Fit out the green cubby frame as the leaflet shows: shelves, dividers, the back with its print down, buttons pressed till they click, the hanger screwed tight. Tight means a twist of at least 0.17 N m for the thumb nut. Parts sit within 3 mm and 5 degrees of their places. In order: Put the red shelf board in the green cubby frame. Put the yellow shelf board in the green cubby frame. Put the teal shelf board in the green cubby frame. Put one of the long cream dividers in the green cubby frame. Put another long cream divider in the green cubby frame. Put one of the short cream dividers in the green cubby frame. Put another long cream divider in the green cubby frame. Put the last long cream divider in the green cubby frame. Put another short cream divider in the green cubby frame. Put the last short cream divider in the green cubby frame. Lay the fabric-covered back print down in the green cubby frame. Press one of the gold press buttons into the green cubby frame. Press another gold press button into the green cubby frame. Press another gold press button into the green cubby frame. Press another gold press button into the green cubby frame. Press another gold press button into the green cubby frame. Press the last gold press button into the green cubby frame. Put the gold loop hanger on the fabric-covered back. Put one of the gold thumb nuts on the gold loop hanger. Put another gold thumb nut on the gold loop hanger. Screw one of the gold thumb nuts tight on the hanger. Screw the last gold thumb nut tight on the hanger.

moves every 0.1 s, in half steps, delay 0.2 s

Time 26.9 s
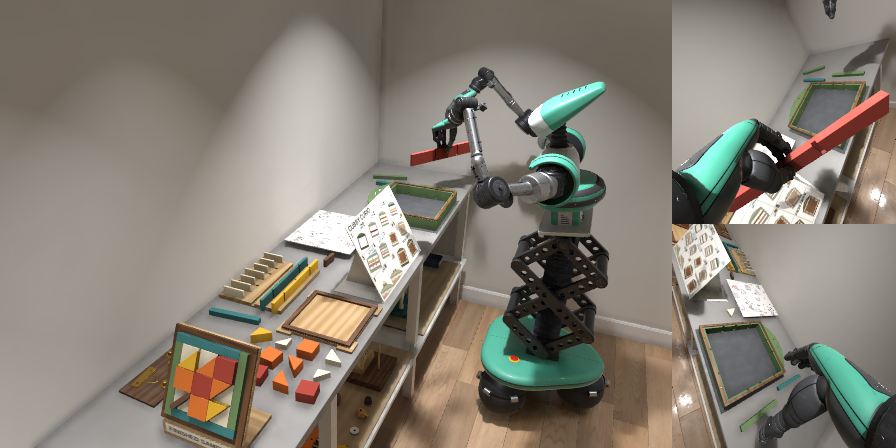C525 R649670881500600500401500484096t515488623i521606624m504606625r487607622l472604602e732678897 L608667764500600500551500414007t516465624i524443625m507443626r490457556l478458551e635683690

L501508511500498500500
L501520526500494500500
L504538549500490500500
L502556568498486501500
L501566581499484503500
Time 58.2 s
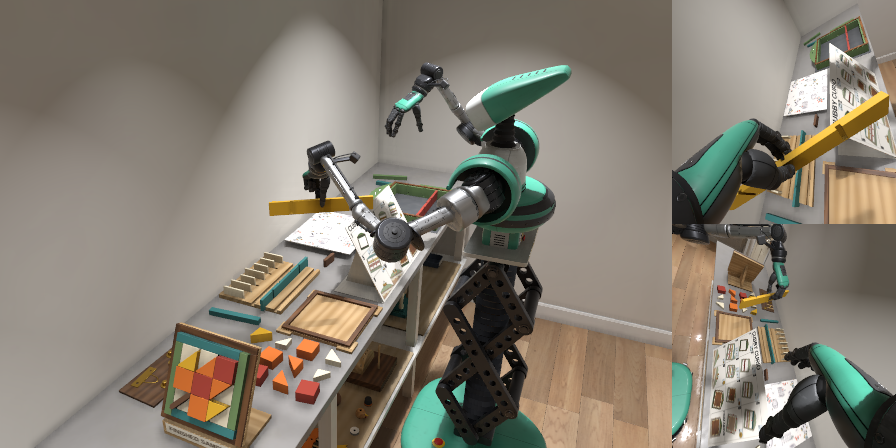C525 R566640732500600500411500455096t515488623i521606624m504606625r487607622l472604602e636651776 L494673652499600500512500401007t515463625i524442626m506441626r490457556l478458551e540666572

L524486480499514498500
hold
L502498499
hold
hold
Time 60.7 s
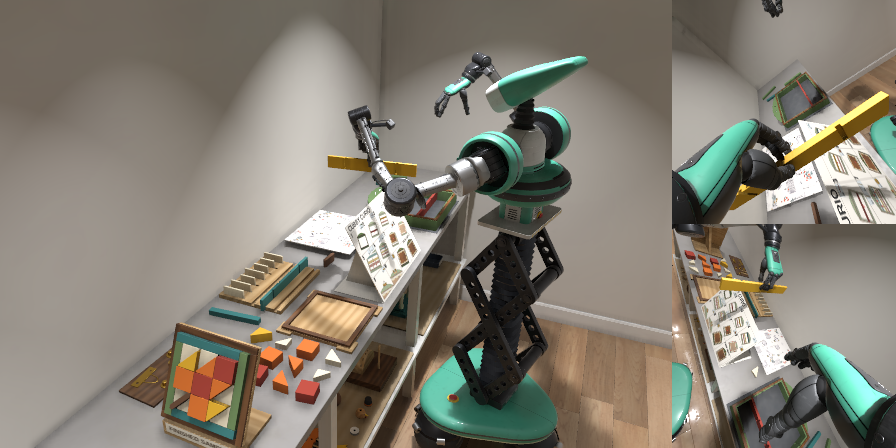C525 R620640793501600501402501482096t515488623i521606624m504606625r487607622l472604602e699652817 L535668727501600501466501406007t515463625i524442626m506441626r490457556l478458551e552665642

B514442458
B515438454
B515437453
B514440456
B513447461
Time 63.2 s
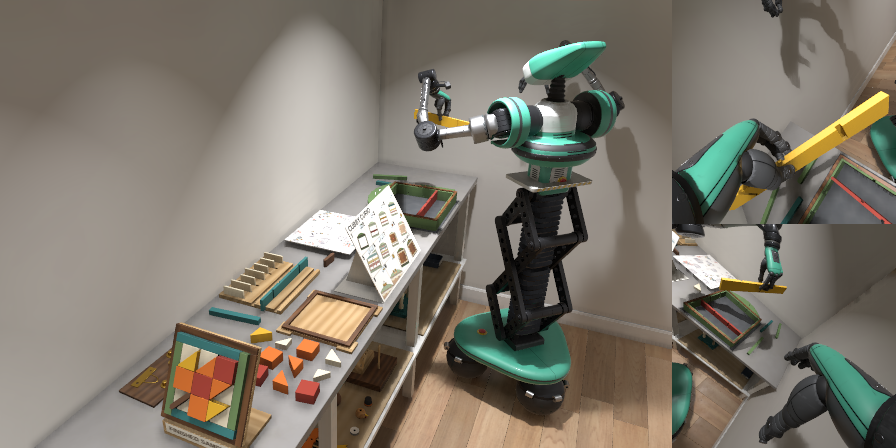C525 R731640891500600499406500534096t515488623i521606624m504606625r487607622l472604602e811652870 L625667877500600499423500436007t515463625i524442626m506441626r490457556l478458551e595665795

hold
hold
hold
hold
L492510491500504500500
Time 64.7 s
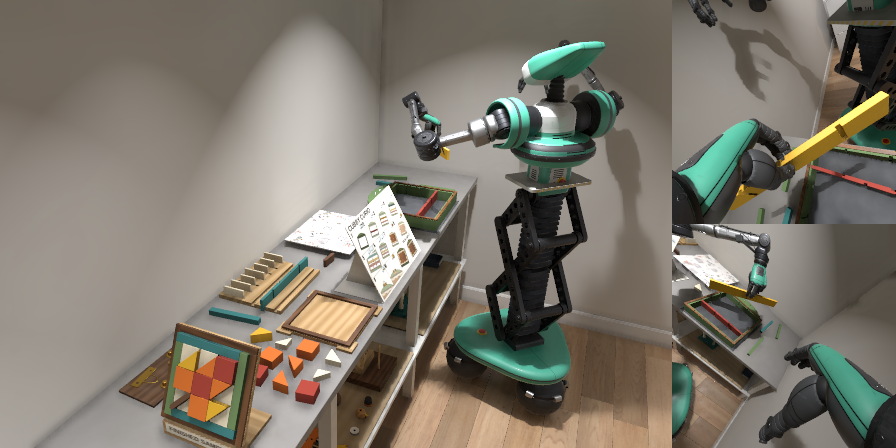C525 R731640890500600500406500534096t515488623i521606624m504606625r487607622l472604602e810651870 L613694867501600502403501474007t515463625i524442626m506441626r490457556l478458551e595671786

L466580474501538498500
L466582474503540499500
L464582474502540501500
L466580474502538501500
L468578475502536501500
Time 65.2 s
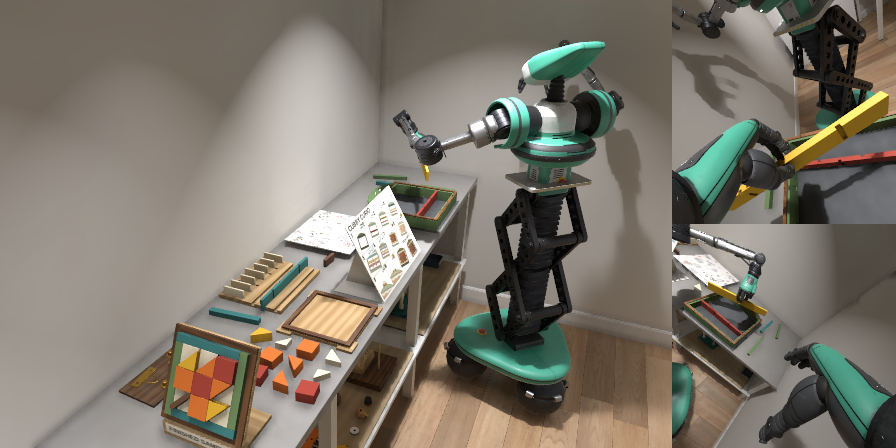C525 R731640890500600500406500534096t515488623i521606624m504606625r487607622l472604602e810651870 L604715860503600503400503508007t515463625i524442626m506441626r490457556l478458551e597676785

L473564479501532503500
L480548483501528503500e503502511
L485538489502524501500e499494510
L487538489500520500500e499492510
L486548491500512500500e503502509
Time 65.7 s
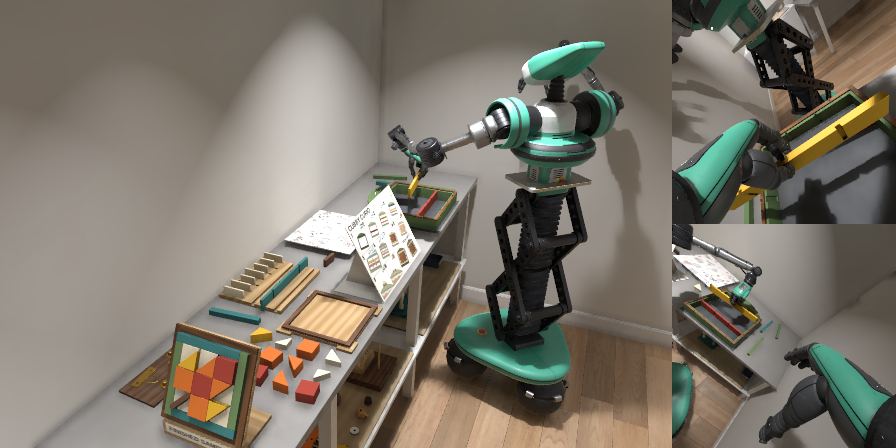C525 R731640891500600500406500534096t515488623i521606624m504606625r487607622l472604602e810651870 L598732855503600503407502536007t515463625i524442626m506441626r490457556l478458551e599679788

L488554492
L494548494
L499530497
L502514501
hold
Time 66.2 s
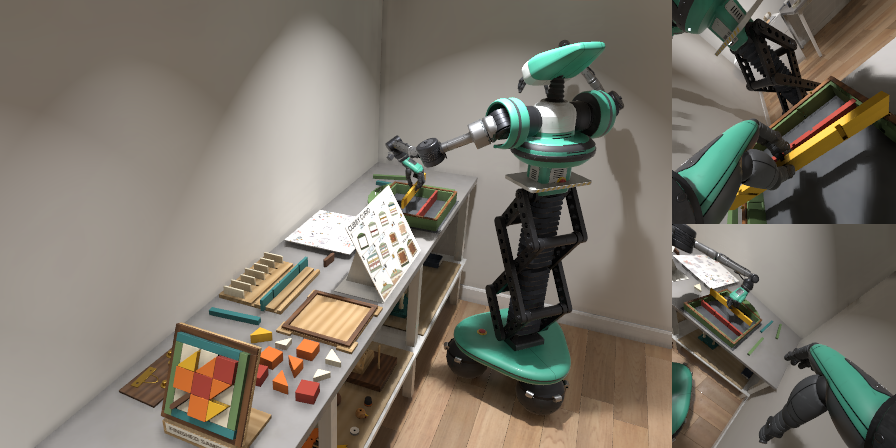C525 R731640891500600500406500534096t515488623i521606624m504606625r487607622l472604602e810652871 L595744853504600503410502543007t515463625i524442626m506441626r490457556l478458551e600680790

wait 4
L500498500
hold
hold
L503504505502496501500
L504510508504492501500
L503512505
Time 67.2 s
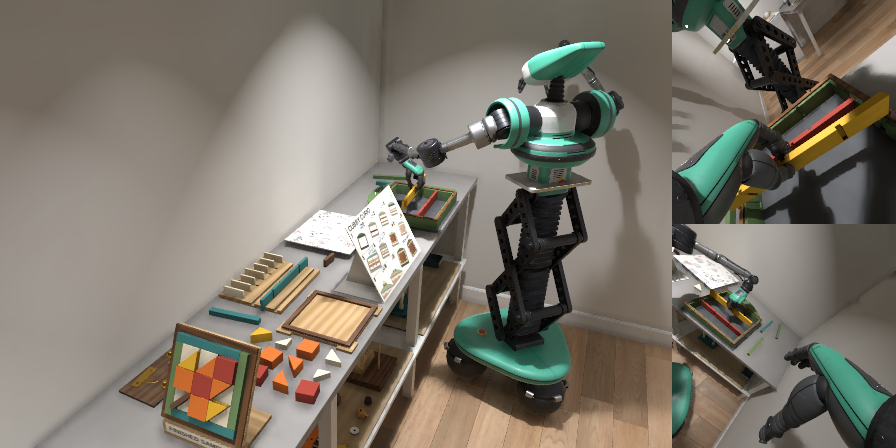C525 R731640891500600500406500534096t515488623i521606624m504606625r487607622l472604602e810652871 L595745853504600503410502543007t515463625i524442626m506441626r490457556l478458551e600681791

L500512500503498499500
L500514500
L500514500
L500510500500502500500
L500504500500506500500t501491497i499506498m500505497
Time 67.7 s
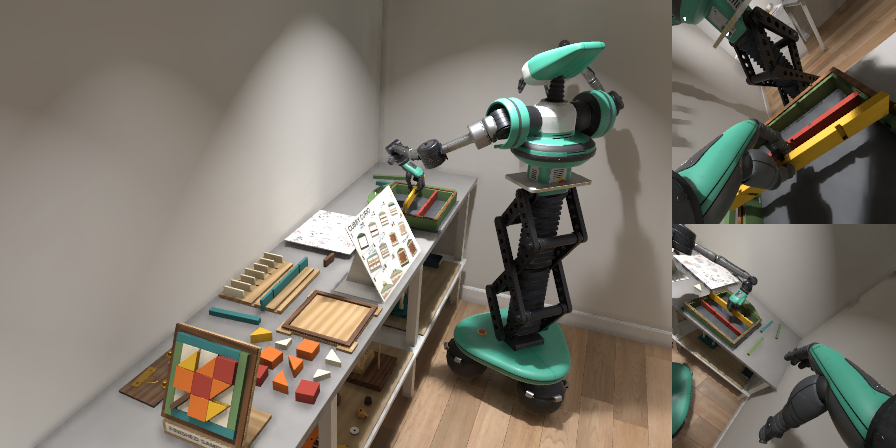C525 R731640891500600500406500534096t515488623i521606624m504606625r487607622l472604602e810652871 L595748854504600505408501539007t515463625i524442626m506441626r490457556l478458551e601682790

L500500500500508500500
L500500500500508500500
L500500500500506500500
L500502500499506502500
L501504498497500501500
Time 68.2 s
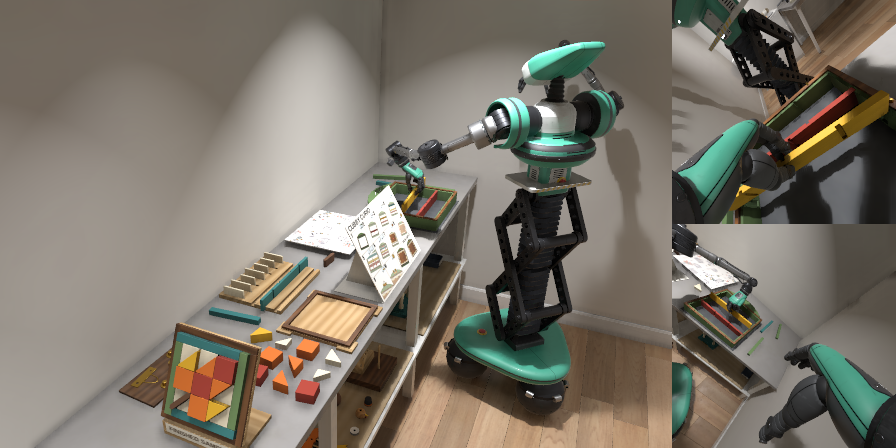C525 R731640891500600500406500534096t515488623i521606624m504606625r487607622l472604602e810652871 L595750854504600505410502544007t516464625i524442625m506442625r490457556l478458551e601682792

L499508497495494503500
L499510497495494503500
L501510498495498503500
hold
L503502499m500503499
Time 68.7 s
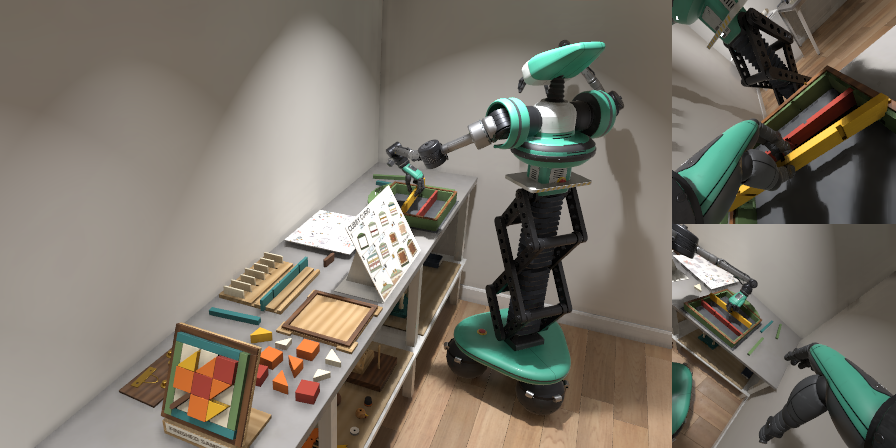C525 R731640891500600500406500534096t515488623i521606624m504606625r487607622l472604602e810652871 L595751854503600503410501543007t516464625i524442625m506442625r490457556l478458551e602683793

L503500499500502500500
L503502499
hold
hold
L500502500
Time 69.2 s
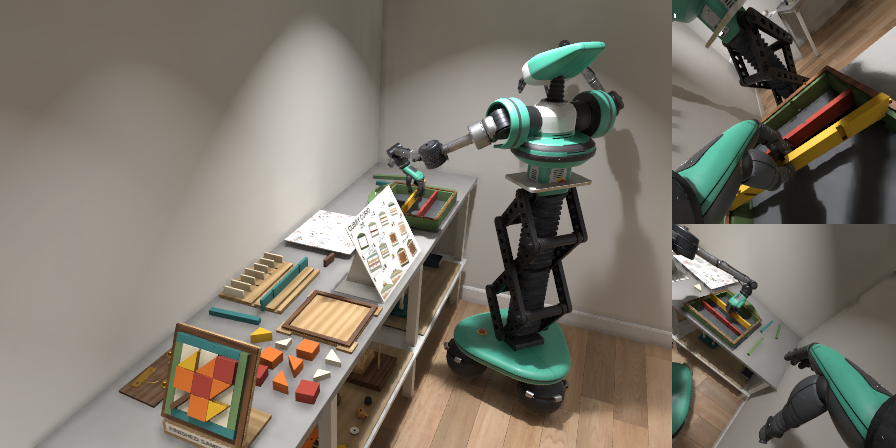C525 R731640891500600500406500534096t515488623i521606624m504606625r487607622l472604602e810652871 L596752854502600501410501544007t516464625i524442625m507442625r490457556l478458551e602683794

L498504499497500501500
hold
hold
hold
hold
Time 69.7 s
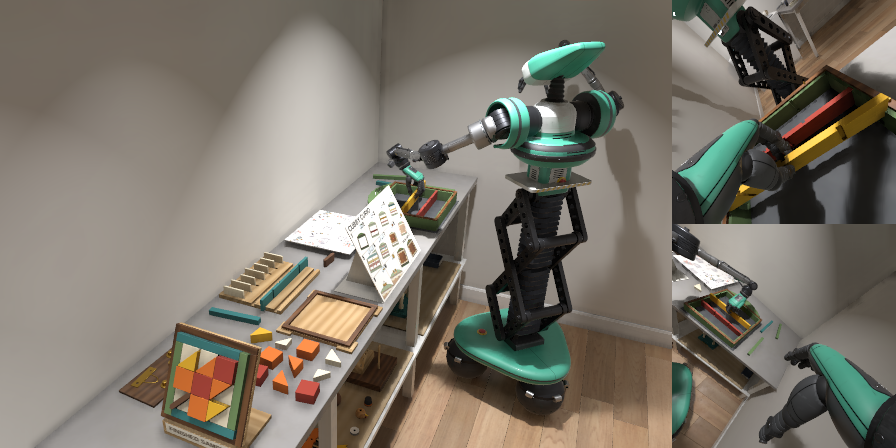C525 R731640891500600500406500534096t515488623i521606624m504606625r487607622l472604602e810652871 L596753854502600500410502544007t515464625i524442625m507442625r490457556l478458551e603683795

L498506499500498500500
L498512499
L498514499497498501500
L500512500
L501506503
L503502505
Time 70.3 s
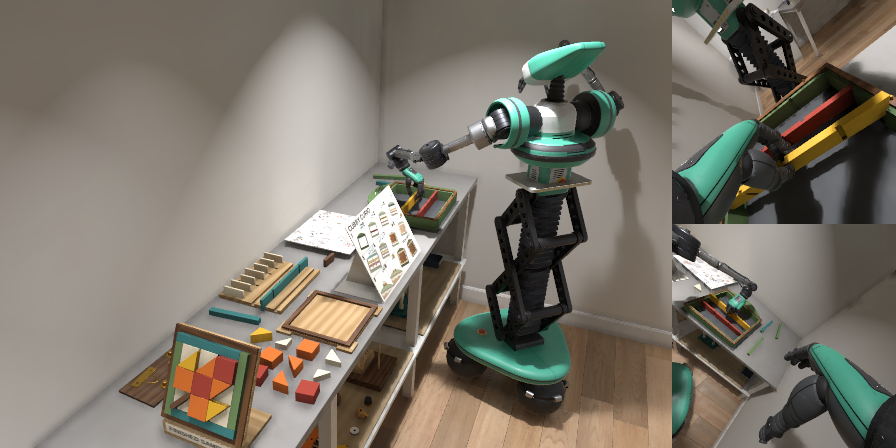C525 R731640891500600500406500534096t515488623i521606624m504606625r487607622l472604602e810652871 L596755854502600499409502542007t515464625i524442625m507442625r490457556l478458551e604684795

hold
hold
hold
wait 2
L501504503503500499500
L503506505
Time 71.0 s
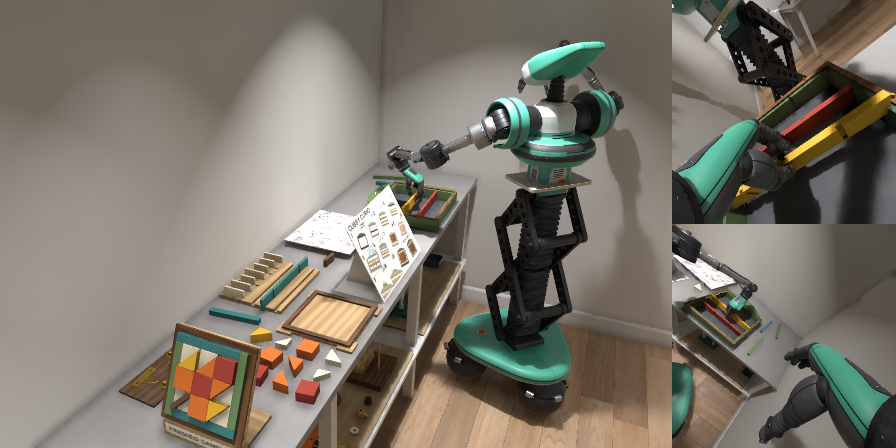C525 R731640890500600500406500534096t515488623i521606624m504606625r487607622l472604602e810652871 L596756854501600499409502542007t516464625i524442625m507442625r490457556l478458551e604684797

L503508505
L501508503500502500500
L499506497
L497502495
hold
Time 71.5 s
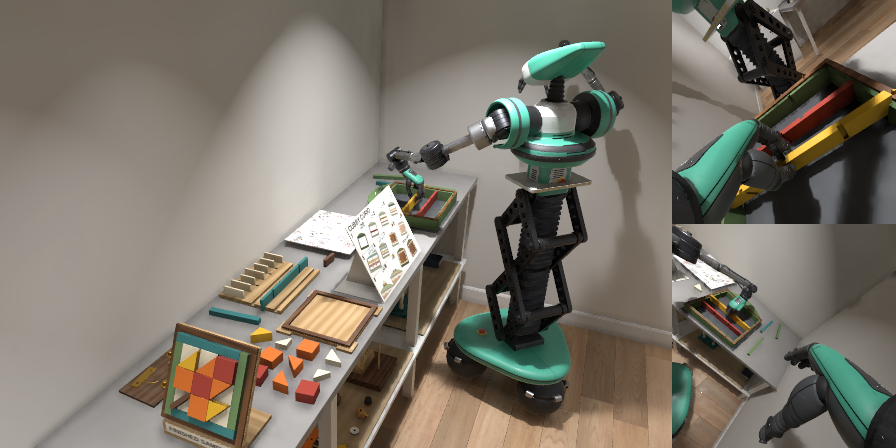C525 R731640890500600500406500534096t515488623i521606624m504606625r487607622l472604602e810652871 L596758854502600500410502543007t517464625i524442625m507442625r490457556l478458551e605685797

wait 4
L499498497
hold
hold
L499500497
hold
hold
L497504495
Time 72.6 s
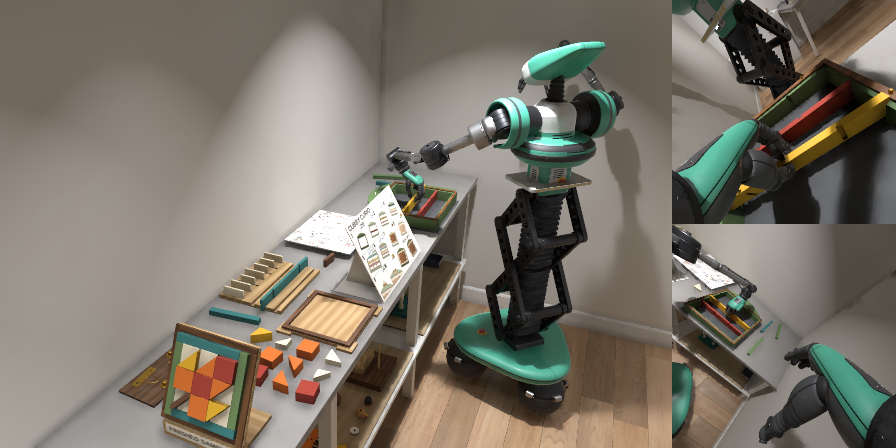C525 R731640891500600500406500534096t515488623i521606624m504606625r487607622l472604602e810652871 L596758854502600500410502543007t516464625i524442625m507442625r490457556l478458551e605685797

L497506495
L497508495
L499508497
L500506500
L501502503
hold
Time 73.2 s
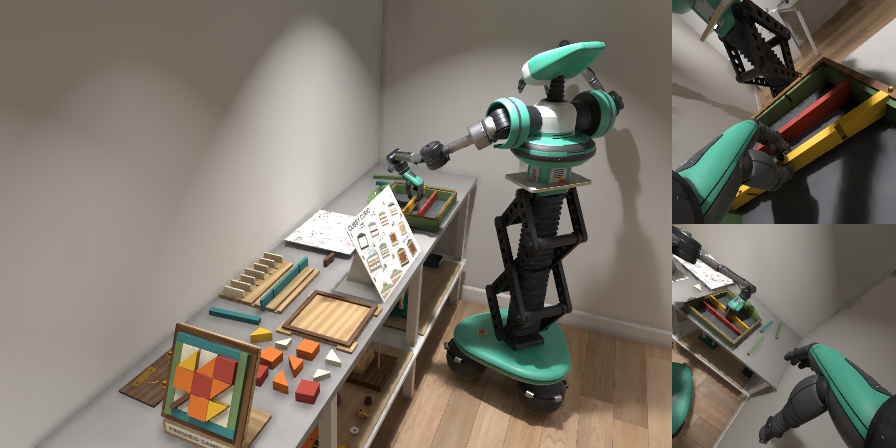C525 R731640891500600500406500534096t515488623i521606624m504606625r487607622l472604602e810652871 L596759854502600500410502543007t515464625i524442625m507442625r490457556l478458551e605685797

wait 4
L501498503
hold
hold
hold
L503502505500498500500
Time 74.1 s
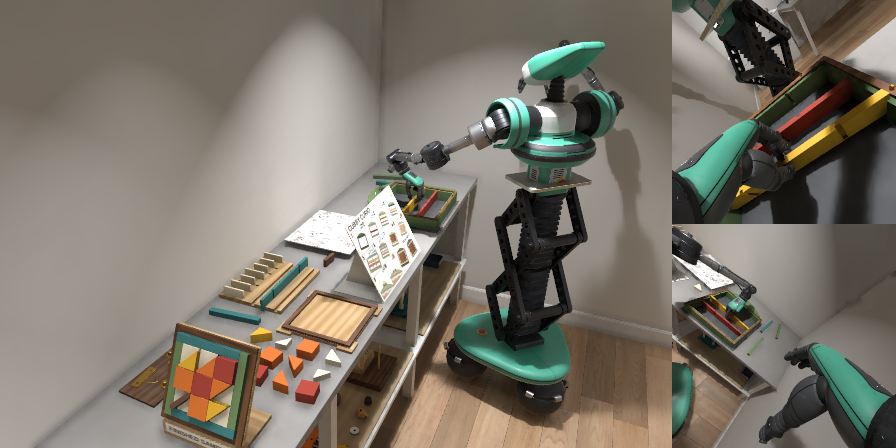C525 R731640890500600500406500534096t515488623i521606624m504606625r487607622l472604602e810652871 L596760854502600499410502543007t516464625i524442625m507442625r490457556l478458551e605686798

L502506507
L503506505
L501504503
L498502499
L497502497
L499504497
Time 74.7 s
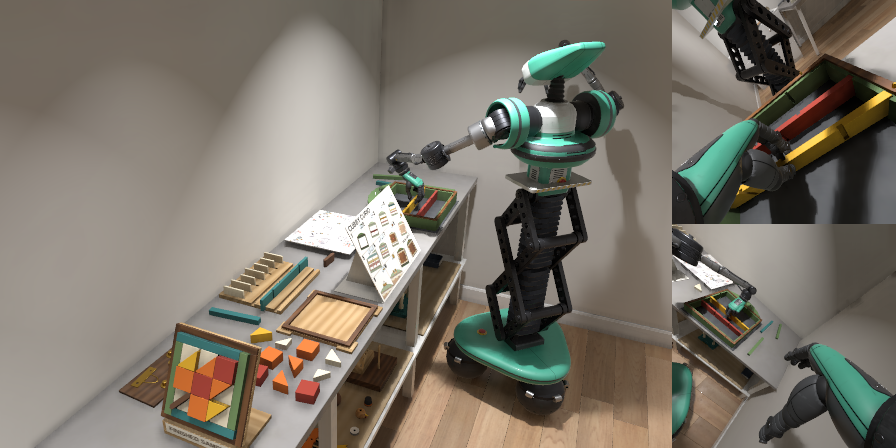C525 R731640890500600500406500534096t515488623i521606624m504606625r487607622l472604602e810652871 L596761854502600499409502542007t517464625i524442625m507441625r490457556l478458551e606686799

hold
L499506502
L499504502
hold
hold
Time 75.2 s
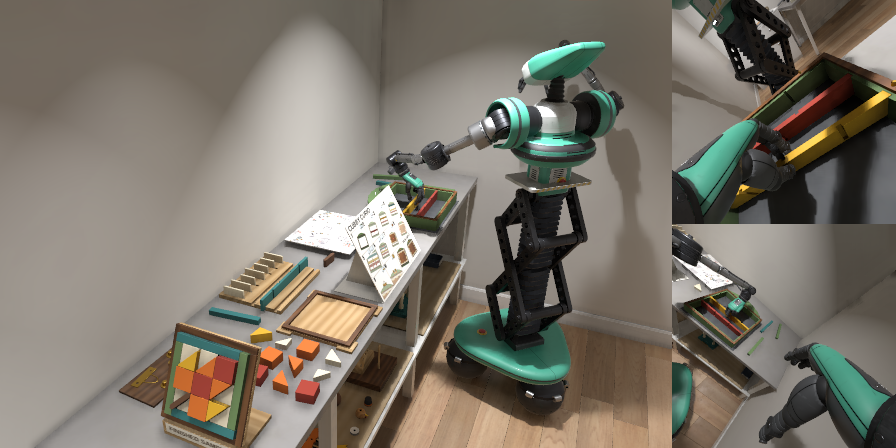C525 R731640891500600500406500534096t515488623i521606624m504606625r487607622l472604602e810652871 L596762854502600499409502542007t516464625i524442626m507441625r490457556l478458551e606686799

L500502500t500496499i499503499m500502499
Lt500499500i500500501m500501500
Lt500501500i500499500m500499500
Lt500502500i500498500m500498500
Lt500502500i500498499m500497500
Lt500503500i500497500m500497500
Lt500506500i500495500m500495500r500502504l500500502
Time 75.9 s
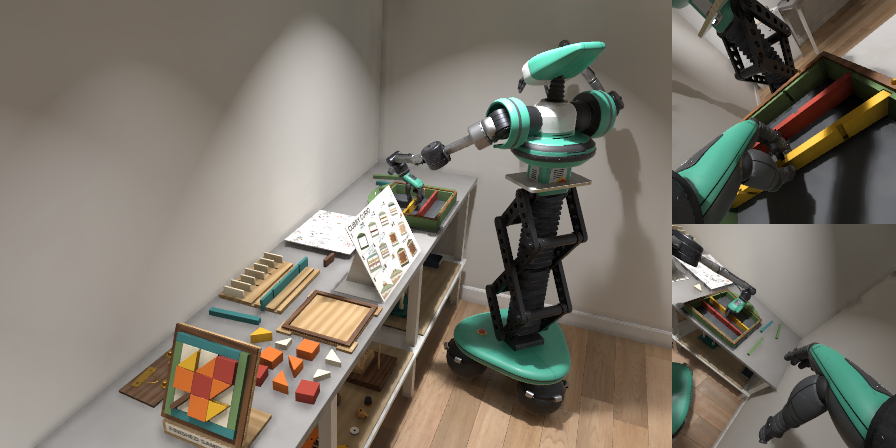C525 R731640891500600500406500534096t515488623i521606624m504606625r487607622l472604602e810652871 L596762854502600500409502542011t516466625i524440626m507440625r490457556l478458551e606686799

Lt499505500m500497500r500501504l500501503
Li500498500r500502507l501502506
hold
Lr500500503l500500503
Lr500500502l500500502
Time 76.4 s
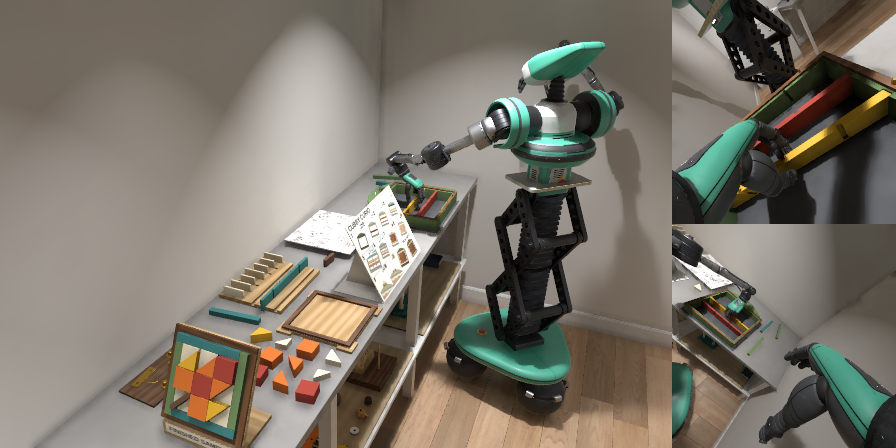C525 R731640891500600500406500534096t515488623i521606624m504606625r487607622l472604602e810652871 L596762854502600499409502542021t515471625i524435626m507435625r490459562l479460556e606686799

L500498500r500500502
hold
Lm499500500r500500501l500500501
L500498500
hold
L500496500
L500486500
L500468500
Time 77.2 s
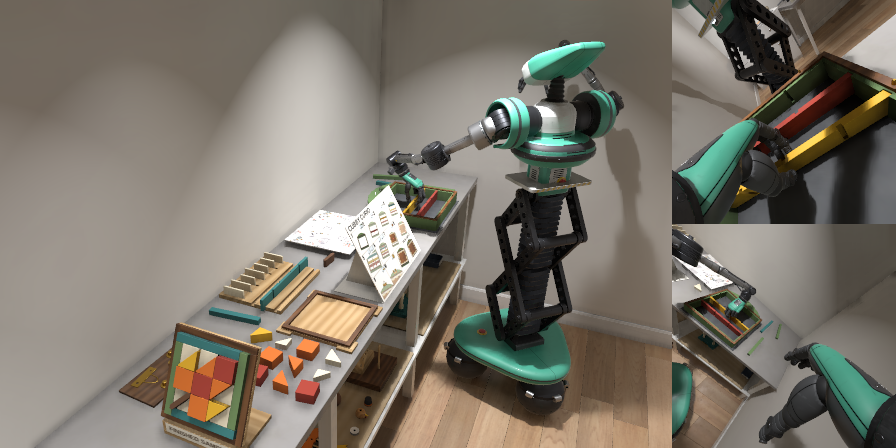C525 R731640891500600500406500534096t515488623i521606624m504606625r487607622l472604602e810652871 L596762854502600500409502542021t515472625i524435626m506435625r490459566l478460559e606686799

L497450501500498500500
L496436505500494500500
L493440510500488500500
L492456512498482499500
L490472511498478499500
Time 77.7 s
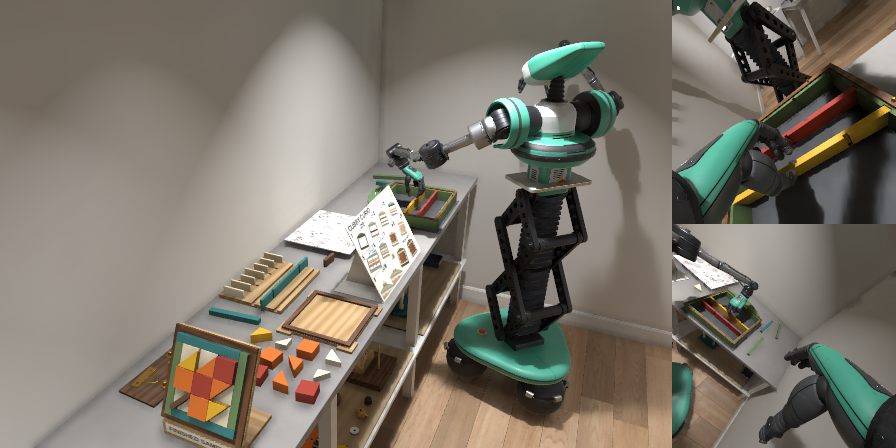C525 R731640890500600500406500534096t515488623i521606624m504606625r487607622l472604602e810652871 L595751855501600500408501540021t515472625i524435626m506435625r490459566l478460559e603684796

L492476512500476500500
L489472513500472500500e490486493
L486464518500466500500
L482458522500462500500
L484454524500460500500
